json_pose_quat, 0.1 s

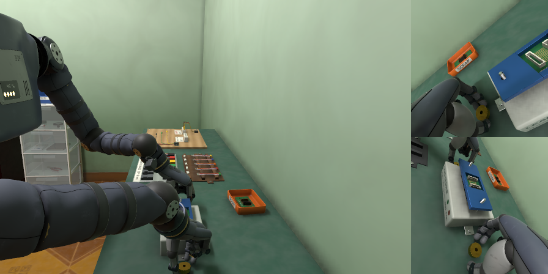R 515 -128 24, 0 -1 -100, 56 83 0, 40, tips 15 18 125, 24 72 126, 7 72 125, -10 40 66, -22 39 60. L 493 150 17, 0 0 -100, -99 -12 0, 22, tips 15 -26 125, 24 -63 126, 6 -64 126, -9 -40 66, -21 -39 59. Base. Camera 519 -660 446, 6 97 -24, 100 -5 4
{"right": {"position": [0.515, -0.128, 0.024], "rotation": [0.001, 0.294, 0.956, -0.003], "gripper": 0.040, "thumb": [0.015, 0.018, 0.125], "index": [0.024, 0.072, 0.126], "middle": [0.007, 0.072, 0.125], "ring": [-0.010, 0.040, 0.066], "little": [-0.022, 0.039, 0.060]}, "left": {"position": [0.493, 0.150, 0.017], "rotation": [0.000, 0.750, -0.662, 0.000], "gripper": 0.022, "thumb": [0.015, -0.026, 0.125], "index": [0.024, -0.063, 0.126], "middle": [0.006, -0.064, 0.126], "ring": [-0.009, -0.040, 0.066], "little": [-0.021, -0.039, 0.059]}, "base": [0.000, 0.000, 0.000]}

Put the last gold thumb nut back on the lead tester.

{"right": {"position": [0.516, -0.128, 0.018], "rotation": [0.002, 0.294, 0.956, -0.002], "gripper": 0.032, "thumb": [0.015, 0.022, 0.125], "index": [0.024, 0.066, 0.126], "middle": [0.007, 0.067, 0.125], "little": [-0.022, 0.040, 0.059]}, "left": {"gripper": 0.007, "thumb": [0.015, -0.026, 0.124], "middle": [0.006, -0.058, 0.126]}}
